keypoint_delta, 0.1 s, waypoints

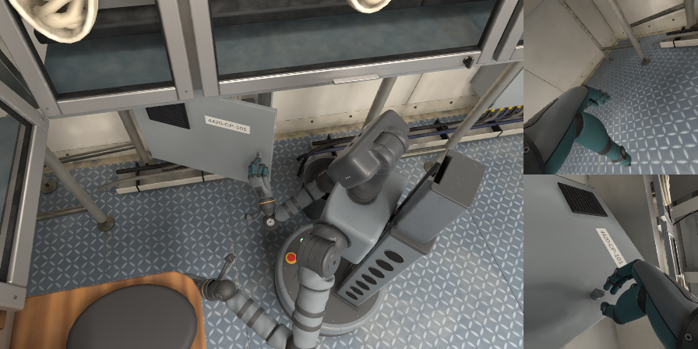R 29 1151 735, 18 5 98, -61 -78 15, 20, tips 15 30 124, 24 65 126, 7 65 125, -10 40 66, -22 40 59. L -196 1232 294, -14 99 4, 95 15 -28, 96, tips 15 12 123, 21 -106 124, 4 -106 125, -13 -107 122, -28 -104 102. Camera 1642, 2 86 51, 100 -3 0

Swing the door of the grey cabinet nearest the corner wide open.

R523495493487511502483503502t500499500i500500500m500500500r500500500l500500500 L501499501
